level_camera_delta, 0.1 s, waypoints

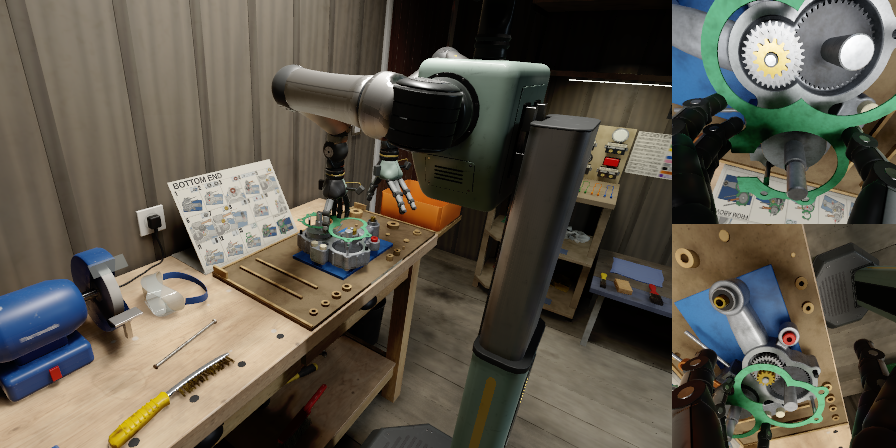R 180 430 1169, 1 100 -1, 62 -2 -79, 126, tips 0 -75 145, 23 103 129, 0 74 147, -23 103 129. L 14 489 1143, 1 100 1, -37 1 -93, 93, tips 0 64 144, 23 -59 147, 0 -46 147, -23 -59 146. Base. Camera 632, 2 40 92, 100 -4 0

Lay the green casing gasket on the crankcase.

R499500500500501501500t500500500i500500500m500499500r500500500 L500506500500501500486t500486502i500510501m500503500r500511501 B500500500
